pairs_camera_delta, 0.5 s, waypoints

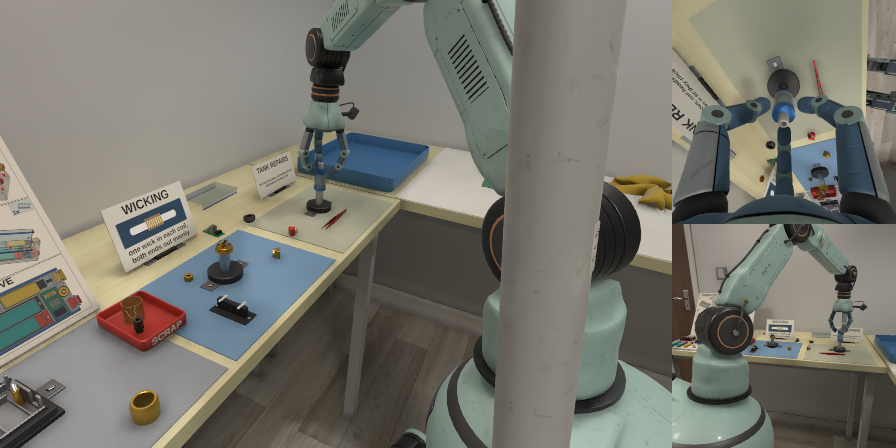R -34 -130 951, -7 90 43, 21 44 -87, 37, tips 0 -26 146, 23 13 146, -23 13 146. Base. Camera 407, 6 -90 -44

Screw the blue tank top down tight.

position x=+0 y=+0 z=+0 rotation rx=+0.0 ry=-0.4 rz=-0.1 grip=-9 thumb thumb_x=+0 thumb_y=+5 thumb_z=+0 index index_x=-4 index_y=-2 index_z=+0 middle middle_x=+3 middle_y=-2 middle_z=+0 | base forward=+0 left=+0 turn_left=+0.0
